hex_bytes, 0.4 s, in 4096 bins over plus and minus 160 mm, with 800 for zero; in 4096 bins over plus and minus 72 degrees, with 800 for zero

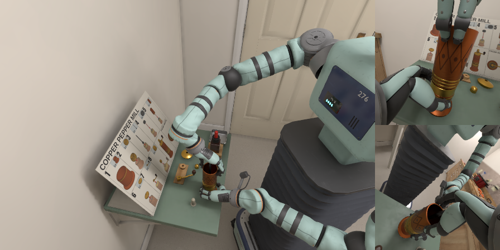R 60 680 459, -1 100 1, 89 1 -45, 48, tips 12 9 105, 20 69 105, 6 69 105. L 61 798 455, -29 58 76, 93 0 36, 47, tips 13 -10 104, 20 -69 105, 6 -69 105. Base. Camera 1686, -2 70 71, 100 3 0

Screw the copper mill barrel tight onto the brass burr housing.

8118028087FF7FFCB59887FD80E8017FA7E780C8027E48058048018068008008009B0800800800800800800800800800800800800
